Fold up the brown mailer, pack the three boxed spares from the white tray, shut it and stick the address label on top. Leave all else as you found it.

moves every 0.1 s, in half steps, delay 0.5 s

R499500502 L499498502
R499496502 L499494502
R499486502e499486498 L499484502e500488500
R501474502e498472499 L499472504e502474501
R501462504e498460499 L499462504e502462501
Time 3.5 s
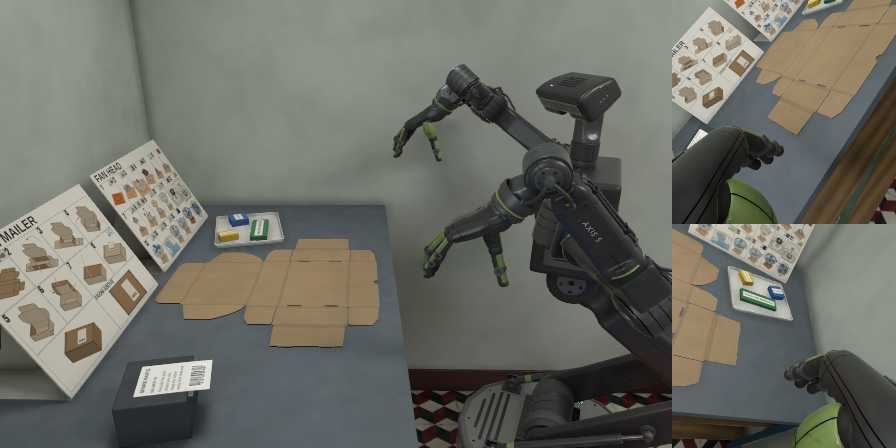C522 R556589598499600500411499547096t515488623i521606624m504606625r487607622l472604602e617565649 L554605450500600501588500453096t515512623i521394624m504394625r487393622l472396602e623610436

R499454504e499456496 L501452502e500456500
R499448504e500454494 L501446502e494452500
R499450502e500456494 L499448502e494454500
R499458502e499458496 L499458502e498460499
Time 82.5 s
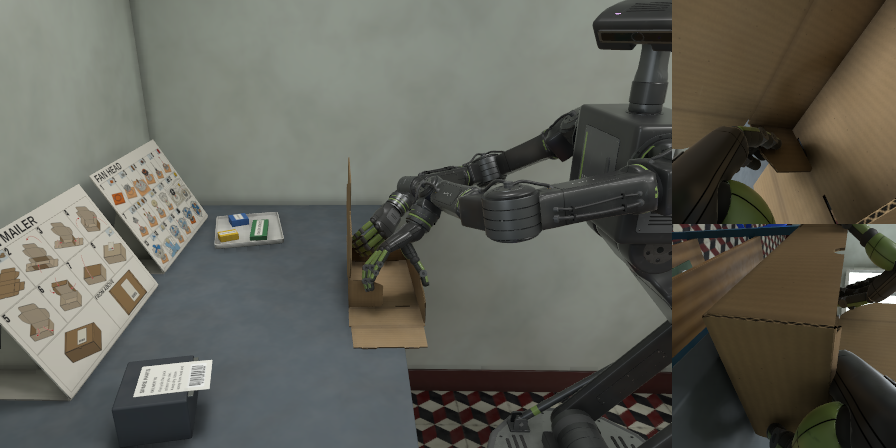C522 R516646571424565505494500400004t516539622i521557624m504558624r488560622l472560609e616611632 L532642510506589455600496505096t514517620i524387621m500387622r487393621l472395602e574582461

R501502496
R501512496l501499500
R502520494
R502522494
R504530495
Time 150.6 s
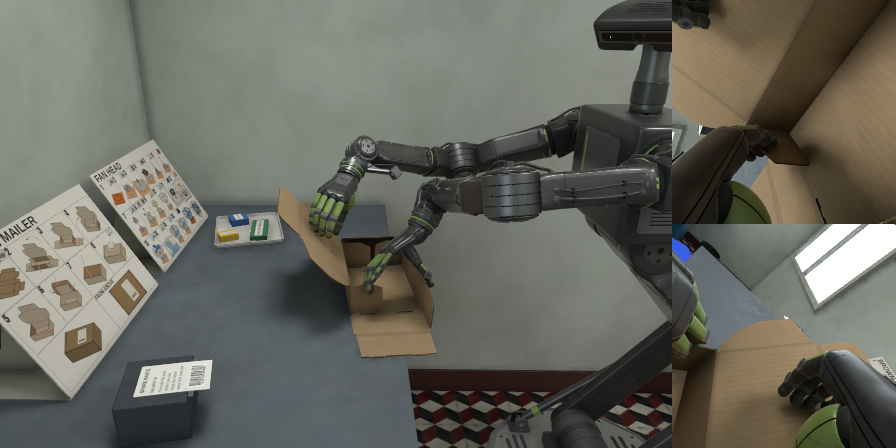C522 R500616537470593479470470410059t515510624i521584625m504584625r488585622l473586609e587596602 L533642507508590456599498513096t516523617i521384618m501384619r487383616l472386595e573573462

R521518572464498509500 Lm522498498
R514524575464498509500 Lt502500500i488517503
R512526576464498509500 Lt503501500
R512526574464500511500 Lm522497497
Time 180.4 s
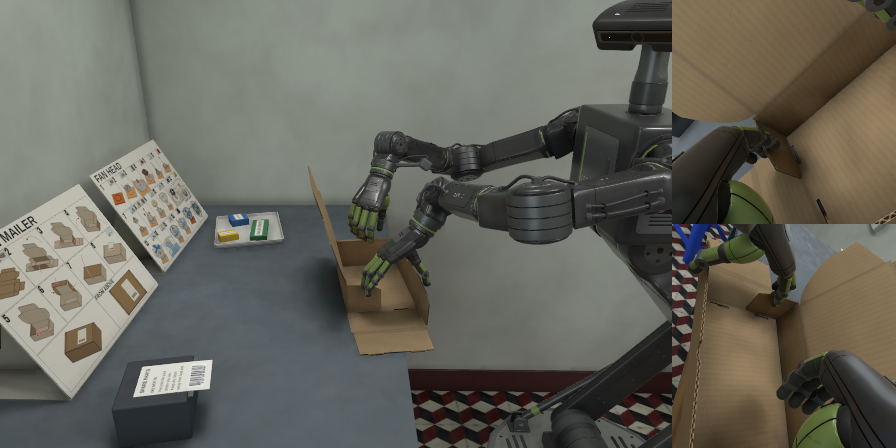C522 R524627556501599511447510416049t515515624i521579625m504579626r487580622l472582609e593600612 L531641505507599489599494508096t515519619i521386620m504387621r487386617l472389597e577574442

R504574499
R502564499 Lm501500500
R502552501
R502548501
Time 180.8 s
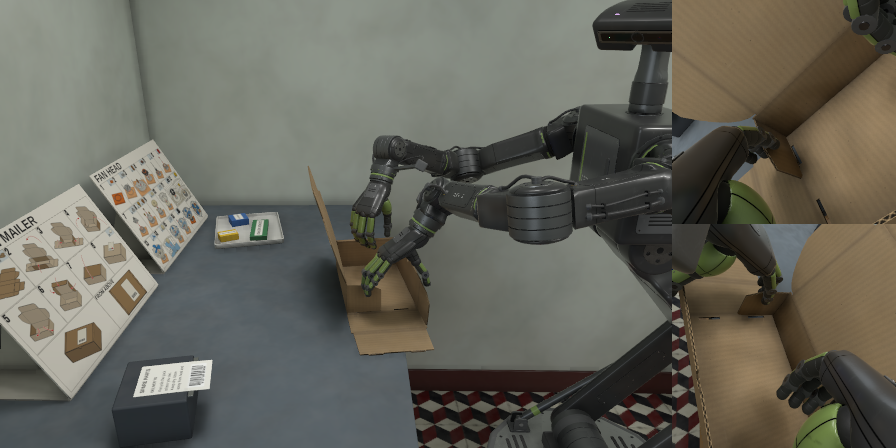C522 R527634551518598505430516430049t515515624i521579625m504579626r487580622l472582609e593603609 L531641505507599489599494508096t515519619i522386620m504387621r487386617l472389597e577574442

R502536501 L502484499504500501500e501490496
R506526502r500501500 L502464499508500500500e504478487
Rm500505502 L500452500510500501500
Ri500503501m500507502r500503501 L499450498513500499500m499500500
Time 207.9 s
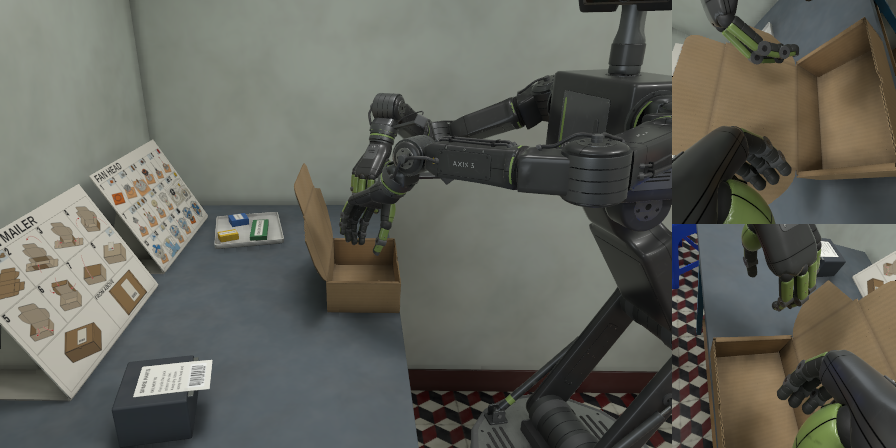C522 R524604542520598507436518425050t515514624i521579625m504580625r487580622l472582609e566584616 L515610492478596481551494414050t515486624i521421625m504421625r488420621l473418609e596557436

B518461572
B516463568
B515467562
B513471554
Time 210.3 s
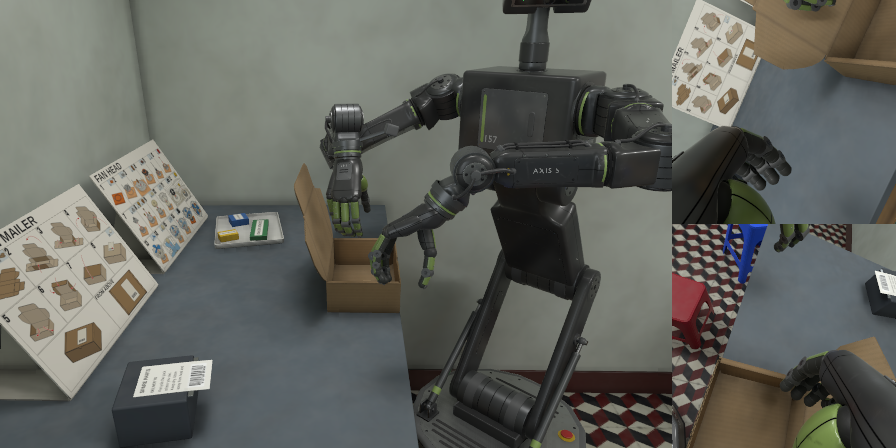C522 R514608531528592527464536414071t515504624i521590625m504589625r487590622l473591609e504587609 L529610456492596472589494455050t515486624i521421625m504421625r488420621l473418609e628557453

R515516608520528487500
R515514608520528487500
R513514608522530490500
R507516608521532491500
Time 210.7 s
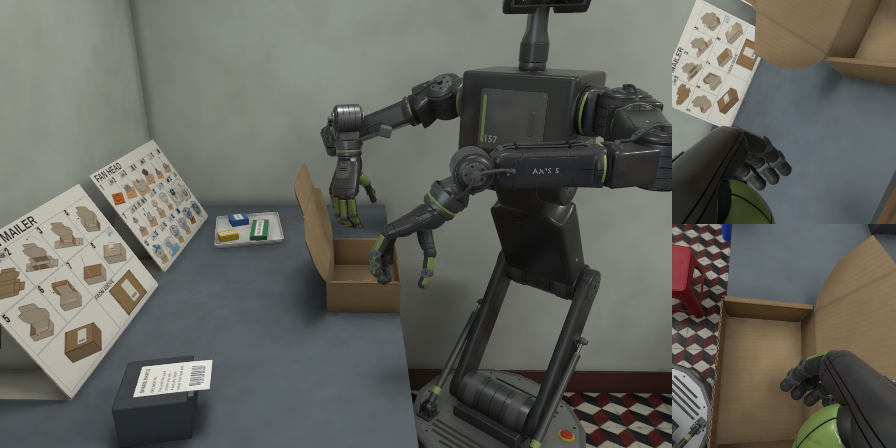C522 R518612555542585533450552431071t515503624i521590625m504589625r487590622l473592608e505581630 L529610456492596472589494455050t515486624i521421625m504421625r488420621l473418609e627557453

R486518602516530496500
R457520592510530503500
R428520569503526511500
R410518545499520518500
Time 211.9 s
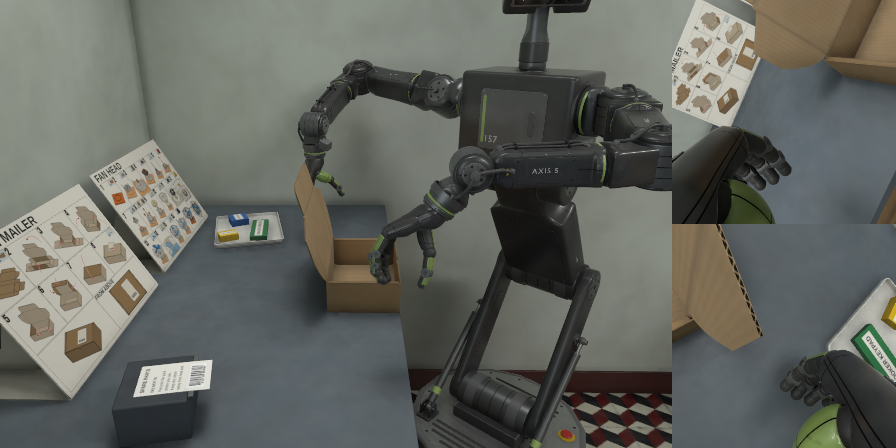C522 R489625604553583516420555478071t515503624i521590625m504589625r487590622l473592608e521545665 L529611456492596472589494455050t515486624i521421625m504421625r488420621l473418609e627557453

R416510553494512536500
R422508557493512538500
R423506559495510538500
R430506555496510534500
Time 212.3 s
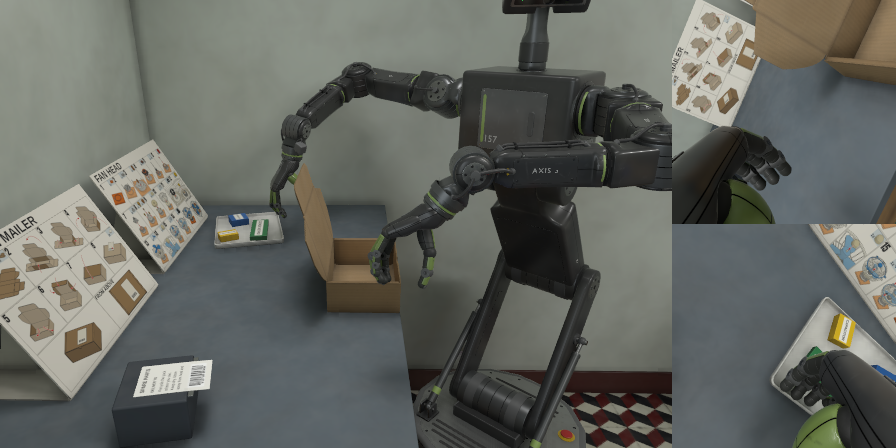C522 R466628611536593507408536484071t515503624i521590625m504589625r487590622l473592608e521546664 L529610456492596472589494455050t515486624i521421625m504421625r488420621l473418609e627557453

R460504532498506522500
R489500509
hold
hold
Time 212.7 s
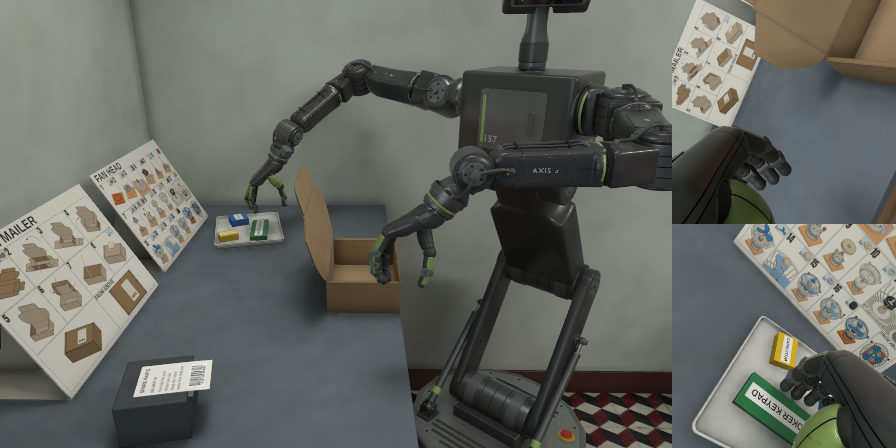C522 R446631624510600501401510491071t515504624i521590625m504589625r487590622l473592608e521544665 L529610456492596472589494455050t515486624i521421625m504421625r488420621l473418609e627557453

hold
hold
R502498499
hold
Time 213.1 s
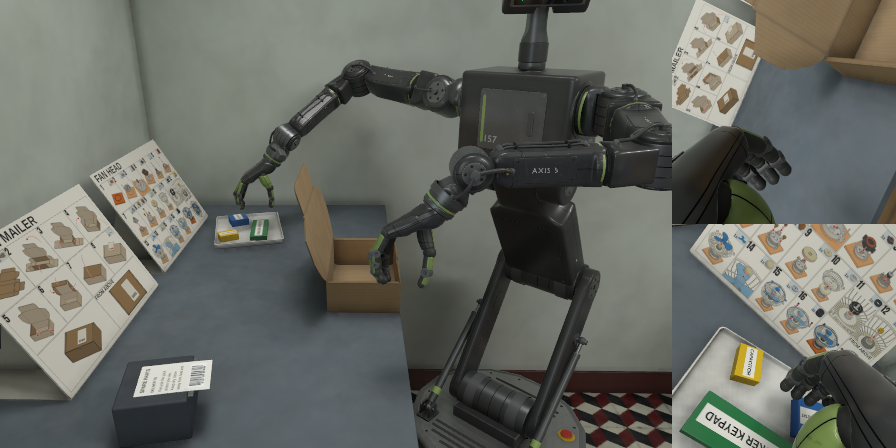C522 R440632628500600500400500493071t515504624i521590625m504589625r487590622l473592608e521545665 L529610456492596472589494455050t515486624i521421625m504421625r488420621l473418609e627557453

hold
R505530495m500501500r500501500l500501500
R506560493
R505564495
R504552499
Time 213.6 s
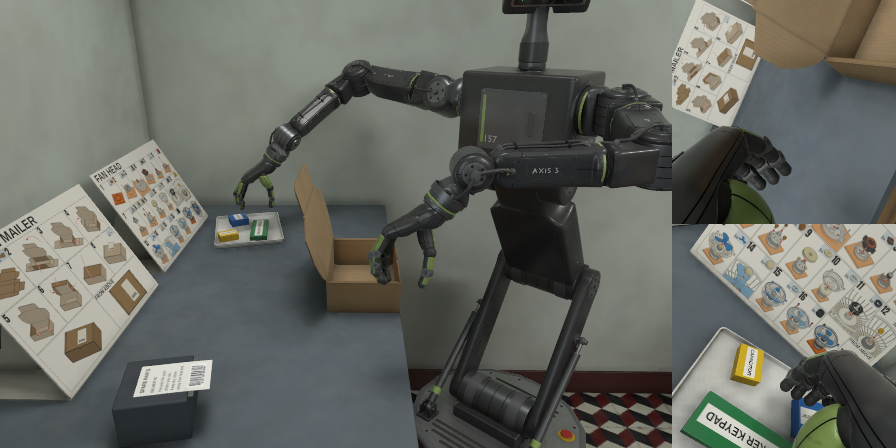C522 R440632628500600500400500493071t515504624i521590625m504589625r487590622l473592608e521545665 L529610456492596472589494455050t515486624i521421625m504421625r488420621l473418609e627557453

R504546501
R504538501499500502500
R502522501
hold
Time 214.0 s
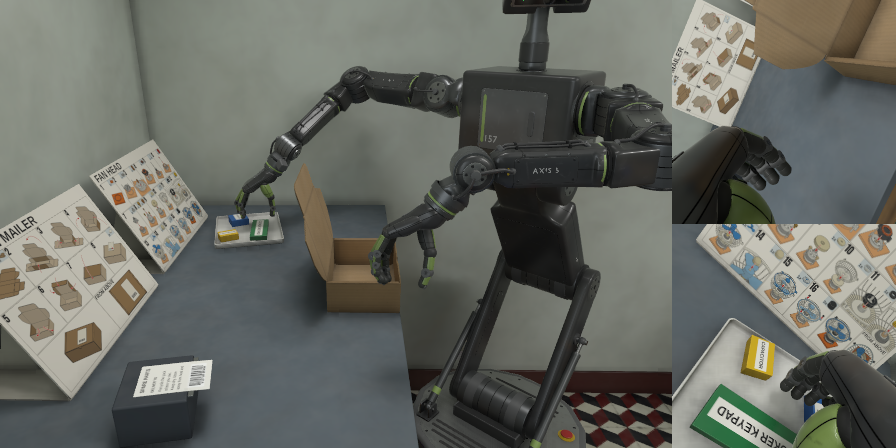C522 R441642627501600500400501493072t515503624i521590625m504590625r487591622l473592608e519552663 L529610456492596472589494455050t515486624i521421625m504421625r488420621l473418609e627557453

hold
hold
Rt500505500i500493500m500495500r500495500l500495501
hold
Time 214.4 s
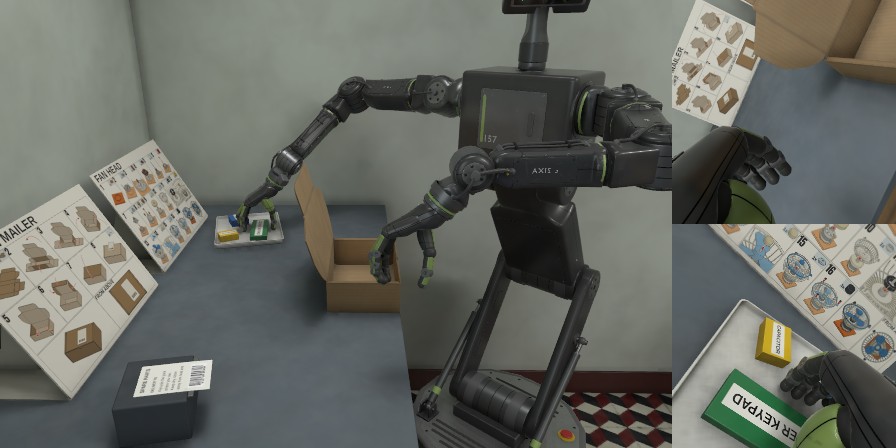C522 R441651627500600500400500493071t515503624i521590625m504590625r487591622l473591608e518558662 L529610456492596472589494455050t515486624i521421625m504421625r488420621l473418609e627557453

R504498499t500505500i500494500r500495500l499496500
Rt500504500i500494500m500495500r500495500l499501499
Rt500504500i500494500m500495500r500495500
Rt500504500r500495500l499503498
Rt500504500i500495500m500495500r500495500l499503498
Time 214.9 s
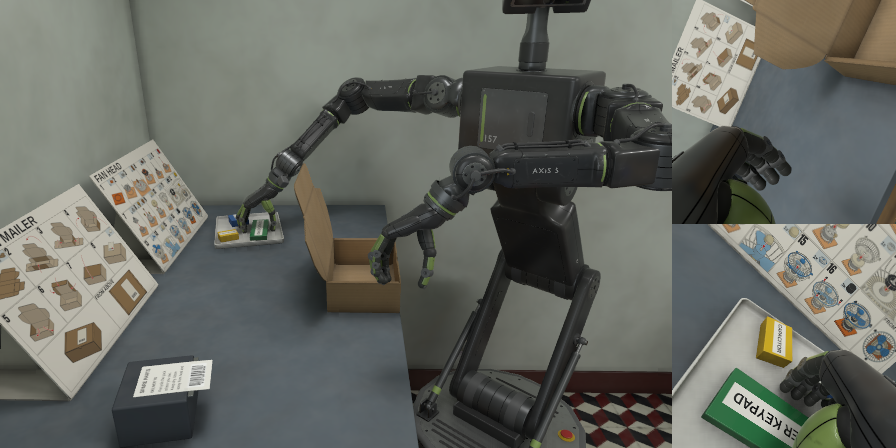C522 R440651627500600500400500493064t515507624i521585625m504587625r487587622l474585610e518558662 L529610456492596472589494455050t515486624i521421625m504421625r488420621l473418609e627557453

Rt500504500i500495500r500495500l499503498
Rt500504500m500496500r500495500l499508498
Rt499500500i500501500m500496500r500495500
Rt500499500m500496500r500495500
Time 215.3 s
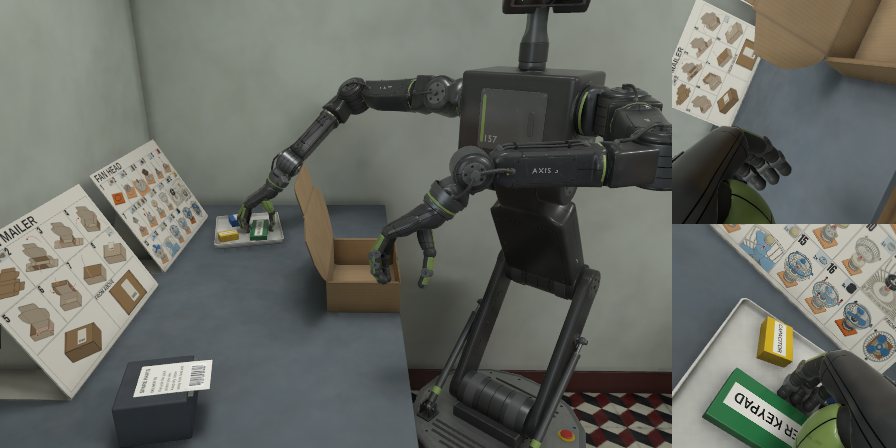C522 R441651627500600500400500493054t515511624i521578625m504582625r487581622l474583611e518558662 L529610456492596472589494455050t515486624i521421625m504421625r488420621l473418609e627557453

Rm500496500r500499500
Rm500496500r500501500
Rt500502500m500501500r500499500
Rt500510499i500496500m500499500
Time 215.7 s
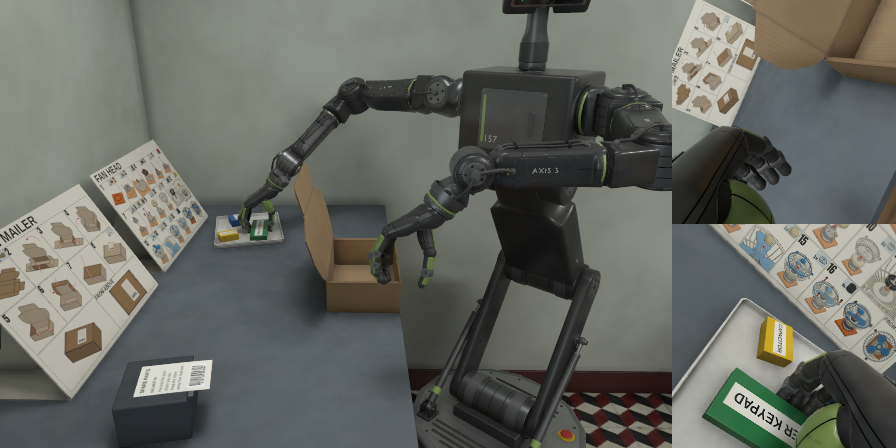C522 R441651627500600500400500493048t515513625i521576625m504577625r487576622l473588610e518558662 L529610456492596472589494455050t515486624i521421625m504421625r488420621l473418609e627557453

Rt501519497i500492499m500497499r500497499
Rt501523496i500489498m500494498r500496499l500499500
hold
Rt500521496i500488498m500492498
Rr501496499l500498501
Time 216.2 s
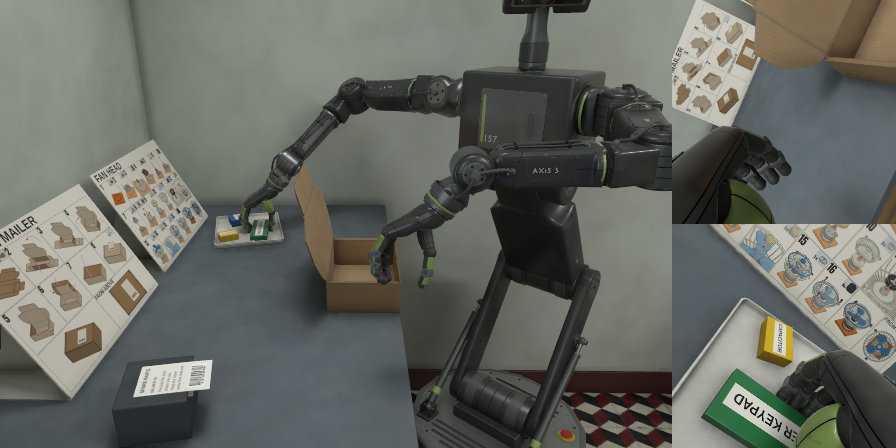C522 R441651627500600500400500493049t515512625i521577625m504575625r487574622l472590609e518558662 L529610456492596472589494455050t515486624i521421625m504421625r488420621l473418609e627557453

hold
Rt499521496m500493499
Rl500501500
R502488501
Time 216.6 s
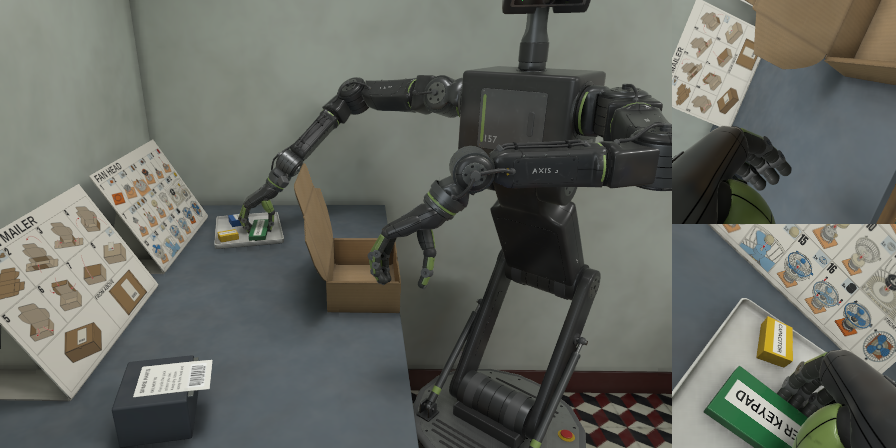C522 R441651627500600500400500493044t516515624i521575625m504575625r487574622l472589609e518558662 L529610456492596472589494455050t515486624i521421625m504421625r488420621l473418609e627557453

R502472501
R502458501
R504454499
R504466499
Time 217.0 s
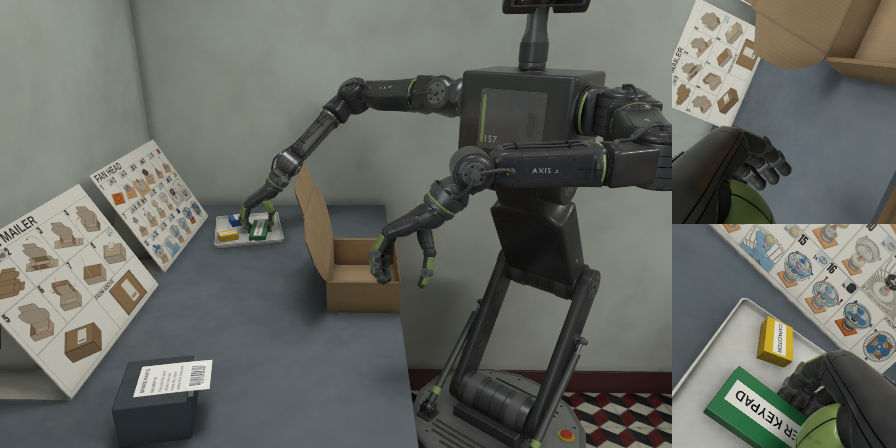C522 R441651627500600500400500493044t516515624i521575625m504574625r488574621l472587610e518558662 L529610456492596472589494455050t515486624i521421625m504421625r488420621l473418609e627557453

R502484499
R502494501
hold
hold
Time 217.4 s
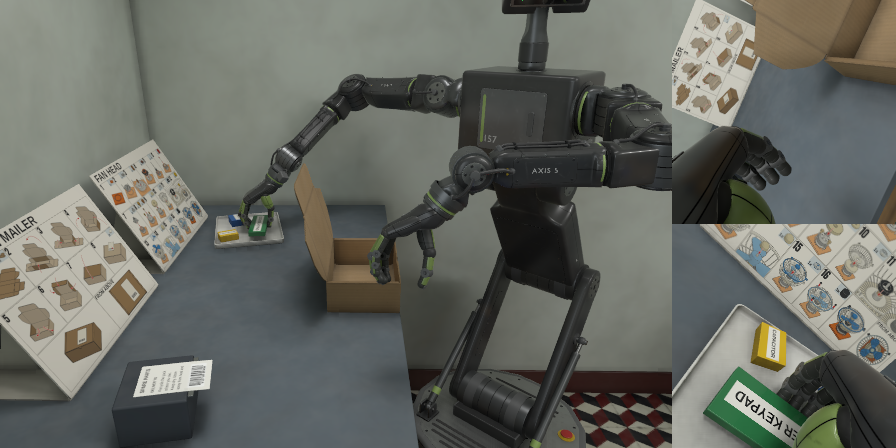C522 R441645627500600500400500493044t516515624i521575625m504574625r488574621l473588610e519553663 L529610456492596472589494455050t515486624i521421625m504421625r488420621l473418609e627557453

hold
hold
R504496501
hold
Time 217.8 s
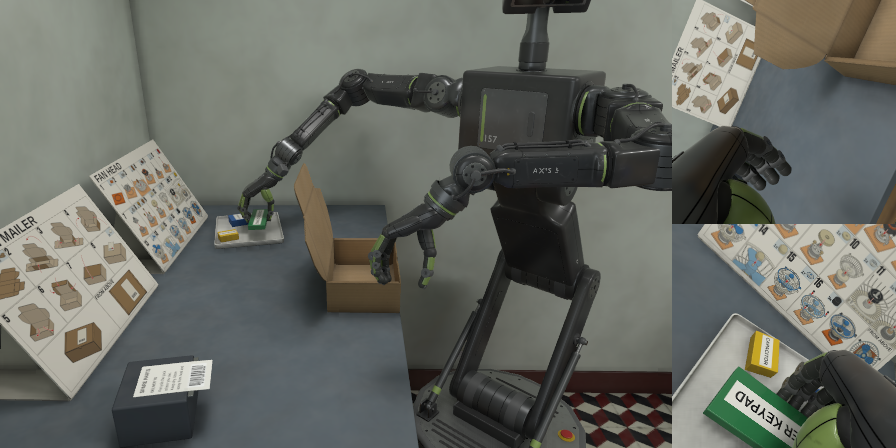C522 R441642627500600500400500493044t516515624i521575625m504574625r488574621l473588610e519551664 L529610456492596472589494455050t515486624i521421625m504421625r488420621l473418609e627557453

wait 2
R527468491501500490500
R555442482504498480500
R578448474503494474500
R597472467504494466500
R603486467505494462500
R601490466505494462500
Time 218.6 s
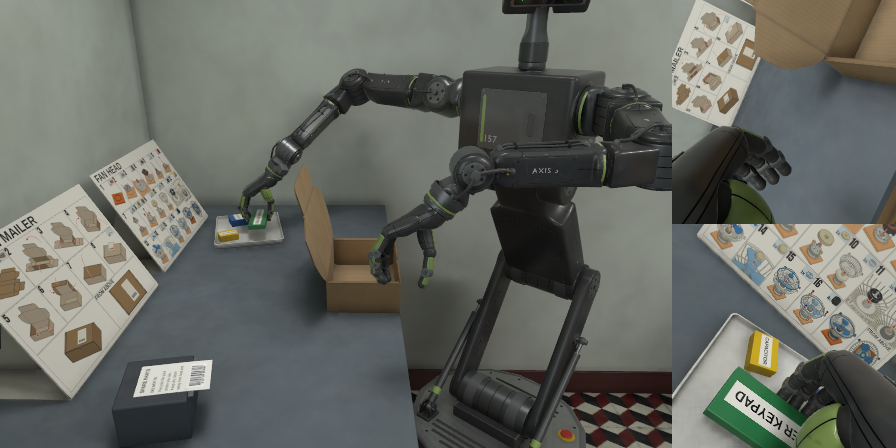C522 R441642627501600500400501493044t516515624i521575625m504574625r488574621l473588610e520549664 L529610456492596472589494455050t515486624i521421625m504421625r488420621l473418609e627557453

R603492467505494462500
R604490465505492462500
R604488463505492462500t498521496m501492498r500497500
R603490461505494462500
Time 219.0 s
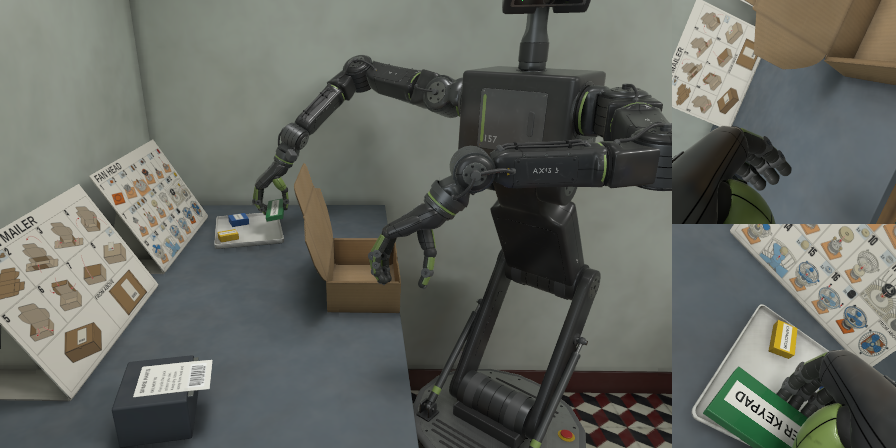C522 R460633621522597503403523491044t516515624i521575625m504574625r488574621l473588610e523540665 L529610456492596472589494455050t515486624i521421625m504421625r488420621l473418609e627557453

R598486455504496464500
R594480448503498468500
R588474438504500472500
R580470431503500476500
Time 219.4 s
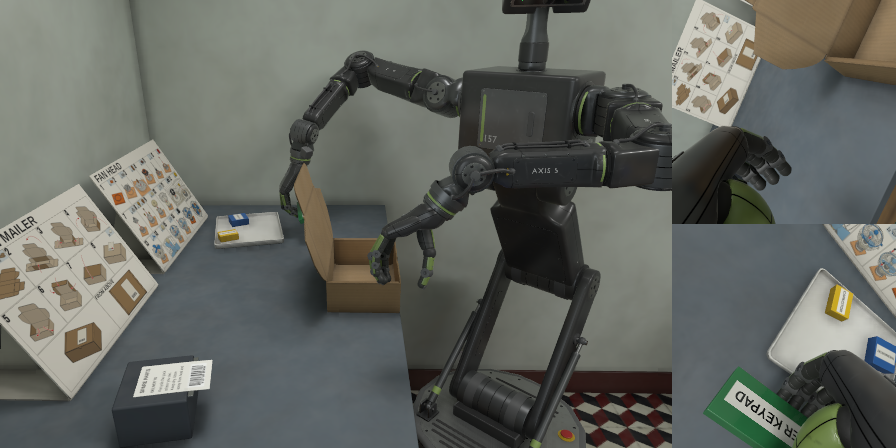C522 R482631614548587509414549487044t516515624i521575625m504574625r488574621l473588610e523539665 L529610456492596472589494455050t515486624i521421625m504421625r488420621l473418609e627557453

R573466425502502478500
R568462422504504480500
R564462420503504482500
R564462420502504484500e469586439
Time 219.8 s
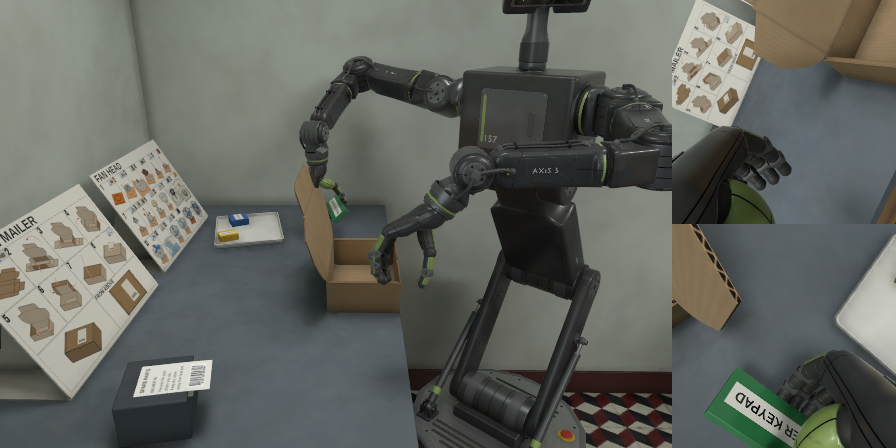C522 R506627602570571512430571488044t515515624i521574625m505574625r487574622l473588610e520546664 L529610456492596472589494455050t515486624i521421625m504421625r488420621l473418609e627557453

R561464416503504490500t500521496r500496499
R552470411501504498500
R536480410501506513500e466542407
R518490414501508527500e461504410
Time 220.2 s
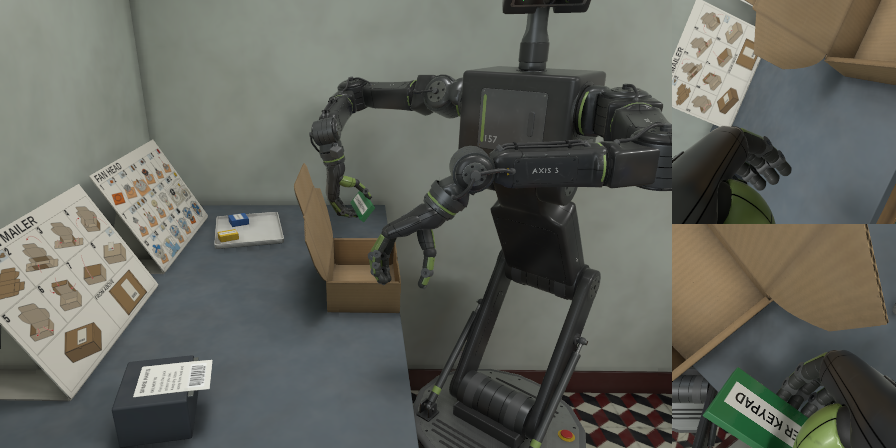C522 R521619585580559512441580491044t515515624i521574625m505574625r487574622l473588610e515565657 L529610456492596472589494455050t515486624i521421625m504421625r488420621l473418609e627557453

R504498426498508535500e466488422
R496504441498508537500e475486433
R489506449498508537500e480480440
R486508452498506537500t501521496e481476441
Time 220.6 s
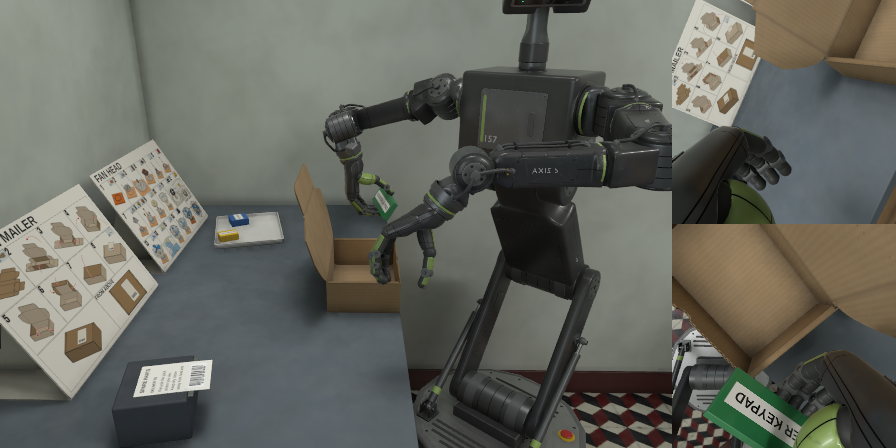C522 R531613568581557510443582494044t515515624i521574625m505574625r487574622l473588610e508579638 L529610456492596472589494455050t515486624i521421625m504421625r488420621l473418609e627557453

R486510454498506537500e484474439
R485512456498506537500e486470438
R485512458500506537500e490470433
R485512456500506537500e494470427
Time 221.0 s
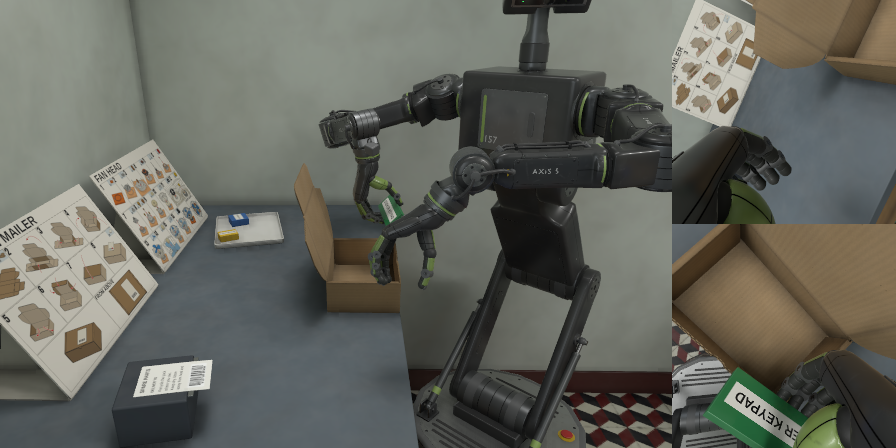C522 R531614553564577505423564498044t515515624i521574625m505574625r487574622l473588610e502575622 L529610456492596472589494455050t515486624i521421625m504421625r488420621l473418609e627557453

R487512457498506537500e495462428
R487512457498506537500e501460423
R485512456500506537500e509464415
R486510461500506535500e515468419
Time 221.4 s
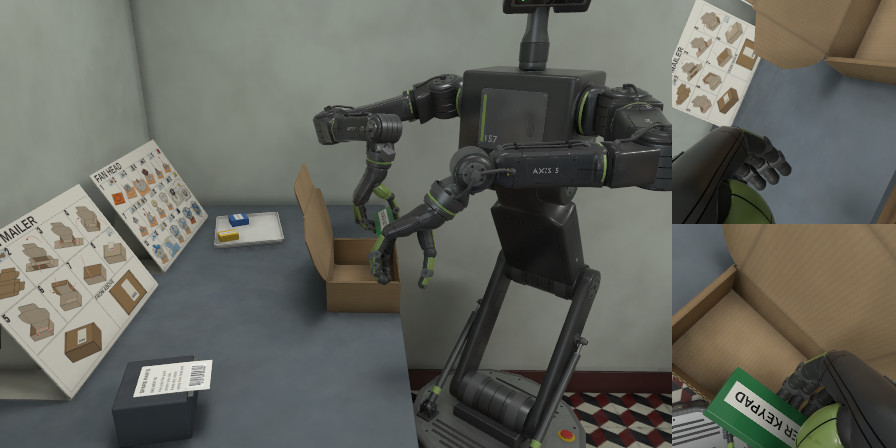C522 R526618542540591502409540501044t516515624i521574625m505574625r487574622l473588610e498569609 L529611456492596472589494455050t515486624i521421625m504421625r488420621l473418609e627557453

R492506477500502523500e509480453
R498500493498500508500
hold
hold
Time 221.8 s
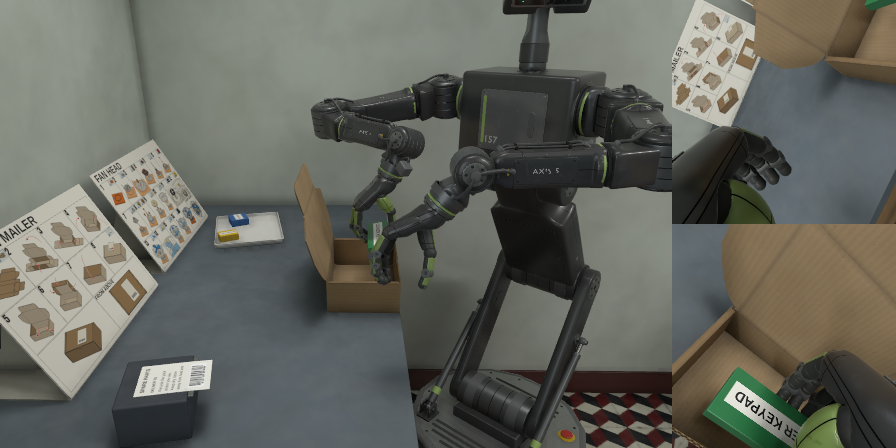C522 R522621532513599500401513505044t516515624i521574625m505574625r487574622l473588610e499561591 L529610456492596472589494455050t515486624i521421625m504421625r488420621l473418609e627557453

hold
hold
R502500501
R499500502
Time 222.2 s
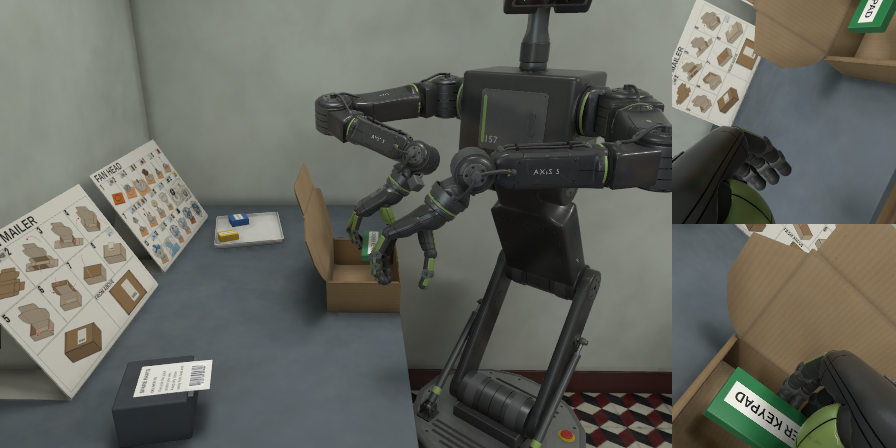C522 R519622527500600500400500507044t516515624i521574625m505574625r487574622l473588610e500559585 L529611456492596472589494455050t515486624i521421625m504421625r488420621l473418609e628557453

hold
hold
R501498502
hold
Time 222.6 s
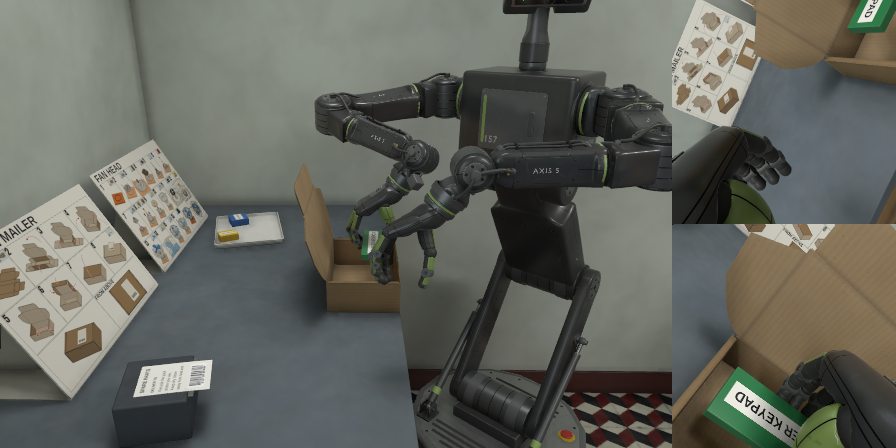C522 R519622527500600499400500507044t516515624i521574625m505574625r487574622l473588610e500559586 L529610456492596472589494455050t515486624i521421625m504421625r488420621l473418609e627557453

R495514503
R484544504
R479560507
R479562507
R486554504e504522501
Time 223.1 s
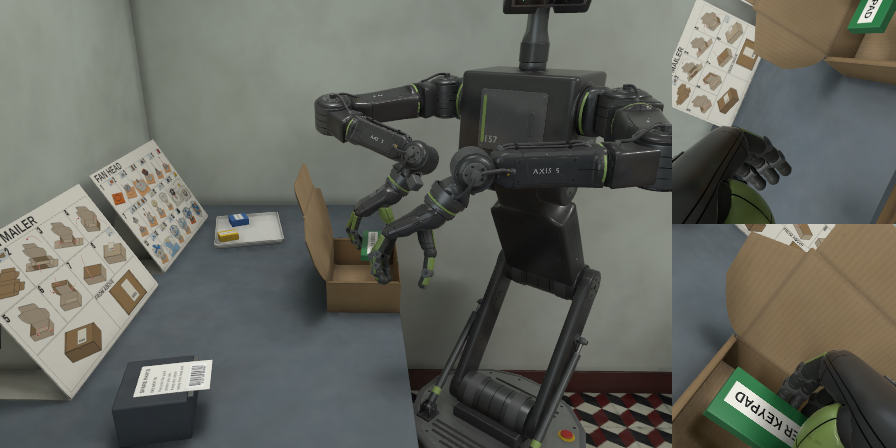C522 R519623528500600499400500507044t516515624i521574625m505574625r487574622l473588610e500559586 L529610456492596472589494455050t515486624i521421625m504421625r488420621l473418609e627557453

R493544502e503514497
R498538501
R499538502
R501538502
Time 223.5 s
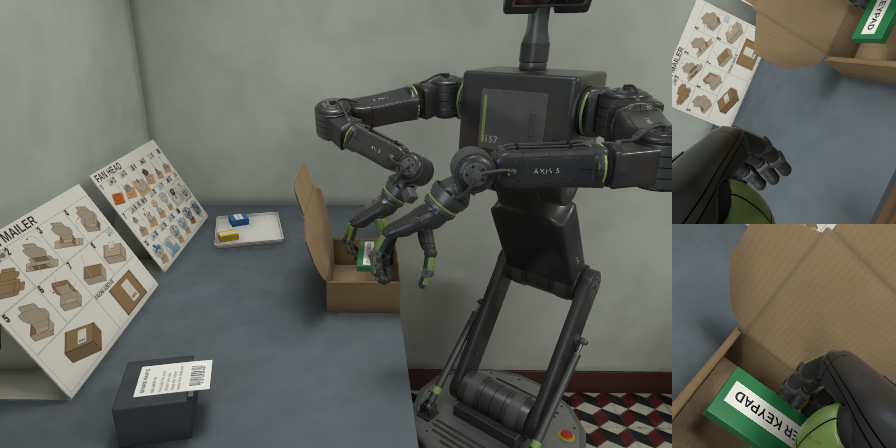C522 R516633528500600500400500507044t516515624i521574625m505574625r487574622l473588610e500565588 L529610456492596472589494455050t515486624i521421625m504421625r488420621l473418609e627557453

R499538502
R499530502
R502512501
hold
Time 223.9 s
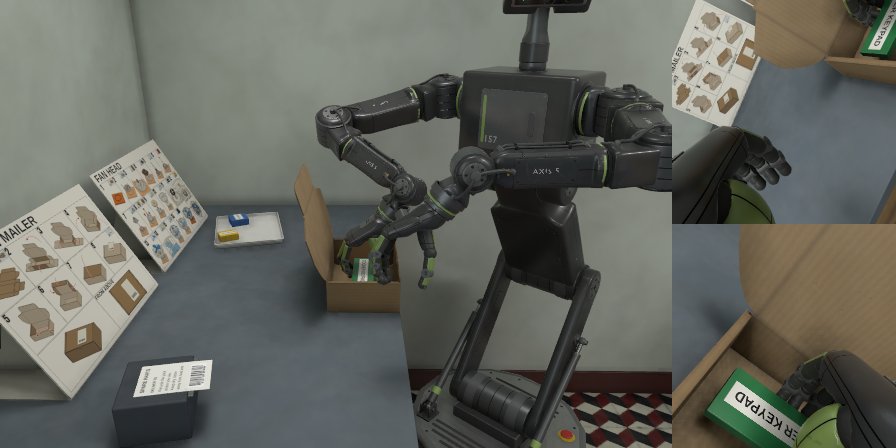C522 R514643528500600500400500507044t516515624i521574625m505574625r487574622l473588610e501569587 L529611456492596472589494455050t515486624i521421625m504421625r488420621l473418609e627557453

hold
hold
hold
hold
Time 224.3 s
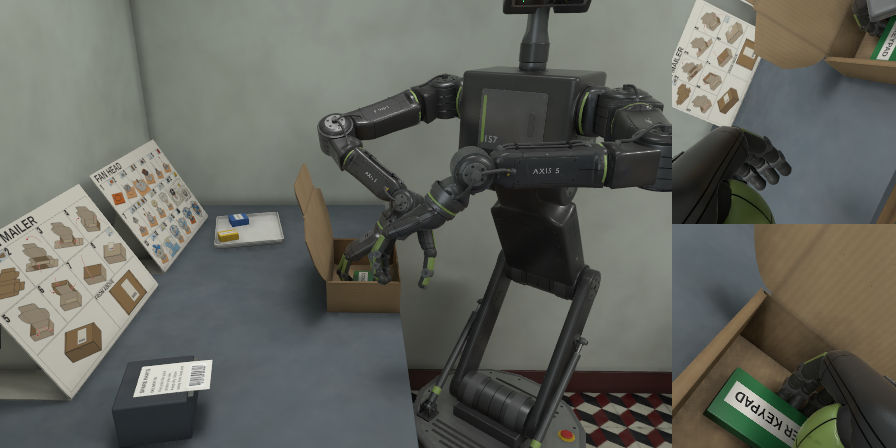C522 R513651529500600500400500507044t516515624i521574625m505574625r487574622l473588610e502573587 L529610456492596472589494455050t515486624i521421625m504421625r488420621l473418609e627557453

R499496502
hold
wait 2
Rt500511499i500495499m500496499r500498500
Rt500499500i500499500m500499500r500499500l500501500
